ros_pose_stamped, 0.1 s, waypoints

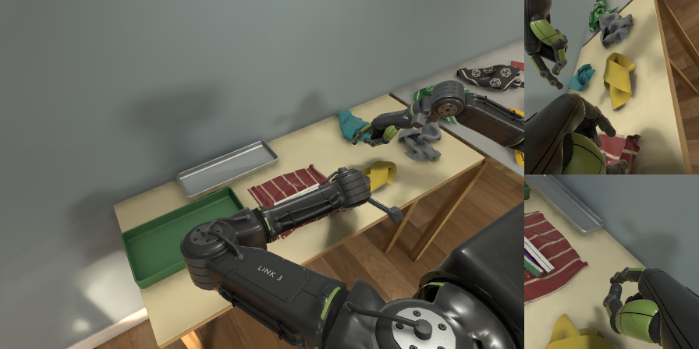R 461 -205 904, -5 14 -99, 95 30 -1, 0, tips 33 78 95, 29 110 121, 5 40 64, -10 38 59, -22 37 55. L 387 -49 854, 20 0 -98, -44 89 -9, 19, tips 15 -23 124, 15 -71 125, 6 -43 74, -10 -40 66, -21 -39 60. Base. Camera 53 390 1515, 59 -32 -74, -50 -87 -2
right_pose: {position: {x: 0.4612, y: -0.2050, z: 0.9040}, orientation: {x: -0.590, y: -0.804, z: -0.042, w: 0.062}}
right_gripper: {position: 0.0000}
right_thumb: {thumb_x: 0.0327, thumb_y: 0.0777, thumb_z: 0.0947}
right_index: {index_x: 0.0287, index_y: 0.1100, index_z: 0.1212}
right_middle: {middle_x: 0.0054, middle_y: 0.0400, middle_z: 0.0641}
right_ring: {ring_x: -0.0100, ring_y: 0.0375, ring_z: 0.0585}
right_little: {little_x: -0.0222, little_y: 0.0370, little_z: 0.0546}
left_pose: {position: {x: 0.3866, y: -0.0491, z: 0.8537}, orientation: {x: -0.231, y: 0.968, z: -0.022, w: 0.099}}
left_gripper: {position: 0.0185}
left_thumb: {thumb_x: 0.0149, thumb_y: -0.0233, thumb_z: 0.1242}
left_index: {index_x: 0.0154, index_y: -0.0706, index_z: 0.1252}
left_middle: {middle_x: 0.0063, middle_y: -0.0431, middle_z: 0.0738}
left_ring: {ring_x: -0.0099, ring_y: -0.0405, ring_z: 0.0660}
left_little: {little_x: -0.0212, little_y: -0.0389, little_z: 0.0596}
base: {forward: 0.0000, left: 0.0000, turn_left: 0.000}

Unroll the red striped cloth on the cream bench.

right_pose: {position: {x: 0.4584, y: -0.1948, z: 0.9005}, orientation: {x: -0.582, y: -0.809, z: -0.043, w: 0.063}}
right_thumb: {thumb_x: 0.0334, thumb_y: 0.0785, thumb_z: 0.0948}
right_index: {index_x: 0.0288, index_y: 0.1103, index_z: 0.1212}
right_middle: {middle_x: 0.0053, middle_y: 0.0400, middle_z: 0.0640}
right_ring: {ring_x: -0.0100, ring_y: 0.0373, ring_z: 0.0595}
right_little: {little_x: -0.0221, little_y: 0.0374, little_z: 0.0546}
left_pose: {position: {x: 0.3911, y: -0.0173, z: 0.8703}, orientation: {x: -0.237, y: 0.965, z: -0.024, w: 0.113}}
left_gripper: {position: 0.0192}
left_thumb: {thumb_x: 0.0150, thumb_y: -0.0237, thumb_z: 0.1245}
left_index: {index_x: 0.0150, index_y: -0.0700, index_z: 0.1252}
left_middle: {middle_x: 0.0063, middle_y: -0.0433, middle_z: 0.0740}
left_little: {little_x: -0.0210, little_y: -0.0388, little_z: 0.0596}
base: {forward: 0.0002, left: -0.0008, turn_left: 0.000}
